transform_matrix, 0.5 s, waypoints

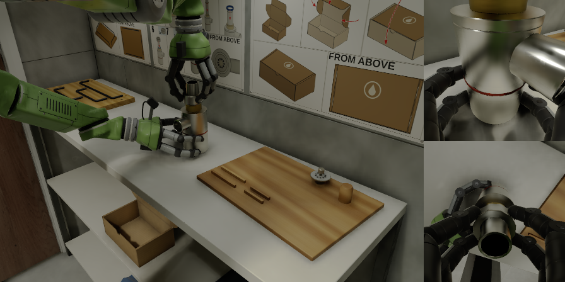R 585 -42 151, 0 0 -100, 10 -99 0, 31, tips 19 -23 146, 18 24 146, -18 23 146, -18 -24 146. L 585 -41 32, 61 -75 -27, -78 -63 0, 56, tips 18 37 146, 18 -35 146, -18 -36 146, -18 38 146. Base. Camera -93 -475 426, 78 44 -45, 48 -88 -3
right matrix: 0.995 0.100 -0.002 0.585 0.101 -0.995 0.001 -0.042 -0.002 -0.002 -1.000 0.151; gripper: 0.031; thumb: 0.019 -0.023 0.146; index: 0.018 0.024 0.146; middle: -0.018 0.023 0.146; ring: -0.018 -0.024 0.146
left matrix: 0.166 -0.776 0.609 0.585 -0.210 -0.631 -0.747 -0.041 0.963 -0.004 -0.268 0.032; gripper: 0.056; thumb: 0.018 0.037 0.146; index: 0.018 -0.035 0.146; middle: -0.018 -0.036 0.146; ring: -0.018 0.038 0.146
base: 0.000 0.000 0.000

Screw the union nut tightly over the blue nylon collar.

right matrix: 0.960 0.280 0.005 0.586 0.280 -0.960 0.005 -0.041 0.006 -0.004 -1.000 0.145; gripper: 0.016; thumb: 0.018 -0.008 0.141; index: 0.019 -0.002 0.136; middle: -0.018 0.000 0.137; ring: -0.017 -0.001 0.138
left matrix: 0.163 -0.776 0.609 0.585 -0.207 -0.630 -0.748 -0.041 0.965 -0.004 -0.264 0.032; gripper: 0.041; thumb: 0.018 0.005 0.137; index: 0.019 0.012 0.124; middle: -0.017 0.011 0.125; ring: -0.017 -0.009 0.129
